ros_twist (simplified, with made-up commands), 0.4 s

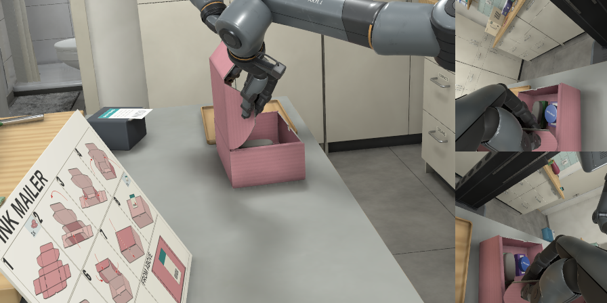R 542 -152 949, 27 32 -91, -76 65 0, 0, tips 17 38 123, 24 52 123, 6 52 124, -13 53 120. L 509 131 948, 34 -23 -91, 58 81 1, 0, tips 16 -39 122, 24 -52 123, 6 -53 124, -13 -54 121. Base. Camera 556 1354 1321, 0 -94 -35, -100 3 -7

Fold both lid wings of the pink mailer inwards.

right_twist: {linear: {x: -0.033, y: 0.043, z: -0.001}, angular: {x: -0.02, y: 0.00, z: -0.95}}
right_gripper: {position: 0.000}
right_thumb: {thumb_x: 0.000, thumb_y: 0.000, thumb_z: 0.000}
right_index: {index_x: 0.000, index_y: 0.000, index_z: 0.000}
right_middle: {middle_x: 0.000, middle_y: 0.000, middle_z: 0.000}
right_ring: {ring_x: 0.000, ring_y: 0.000, ring_z: 0.000}
left_twist: {linear: {x: -0.020, y: -0.055, z: 0.002}, angular: {x: 0.00, y: -0.02, z: 0.95}}
left_gripper: {position: 0.000}
left_thumb: {thumb_x: 0.000, thumb_y: 0.000, thumb_z: 0.000}
left_index: {index_x: 0.000, index_y: 0.000, index_z: 0.000}
left_middle: {middle_x: 0.000, middle_y: 0.000, middle_z: 0.000}
left_ring: {ring_x: 0.000, ring_y: 0.000, ring_z: 0.000}
cmd_vel: {linear: {x: 0.000, y: 0.000}, angular: {z: 0.000}}
